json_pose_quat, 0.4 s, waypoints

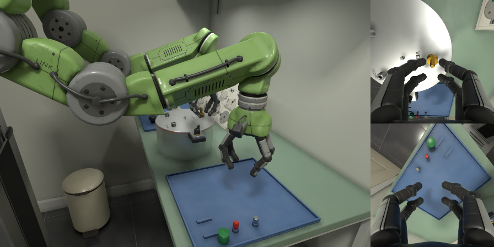R 470 -280 148, 0 1 -100, -56 83 1, 39, tips 18 -28 147, 18 27 147, -18 28 146, -18 -28 146. L 554 69 149, 0 0 -100, 99 -12 0, 24, tips 18 20 147, 18 -20 147, -18 -20 147, -18 20 146. Base. Camera 141 -639 465, 39 83 -41, 90 -43 -1
{"right": {"position": [0.470, -0.280, 0.148], "rotation": [0.001, -0.291, 0.957, 0.003], "gripper": 0.039, "thumb": [0.018, -0.028, 0.147], "index": [0.018, 0.027, 0.147], "middle": [-0.018, 0.028, 0.146], "ring": [-0.018, -0.028, 0.146]}, "left": {"position": [0.554, 0.069, 0.149], "rotation": [0.000, -0.747, -0.664, 0.001], "gripper": 0.024, "thumb": [0.018, 0.020, 0.147], "index": [0.018, -0.020, 0.147], "middle": [-0.018, -0.020, 0.147], "ring": [-0.018, 0.020, 0.146]}, "base": [0.000, 0.000, 0.000]}

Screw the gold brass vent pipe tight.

{"right": {"thumb": [0.018, -0.027, 0.147], "middle": [-0.018, 0.027, 0.146], "ring": [-0.018, -0.027, 0.146]}, "left": {"position": [0.569, 0.075, 0.149], "rotation": [0.001, -0.355, -0.935, 0.001], "thumb": [0.018, 0.021, 0.147], "middle": [-0.018, -0.021, 0.147]}}
